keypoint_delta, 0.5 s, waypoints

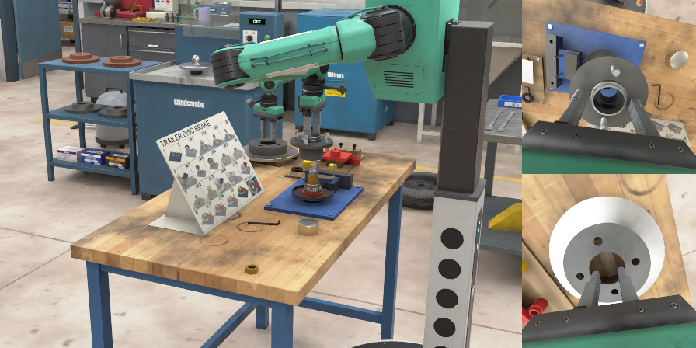R 30 720 2734, -1 100 1, -77 -1 63, 29. L 160 573 2218, -1 100 -2, -41 -2 -91, 67. Base. Camera 806, 0 30 95, 100 0 0

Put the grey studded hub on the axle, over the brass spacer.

R500499499500501501500501501 L509513519492500479510500520 B500500500
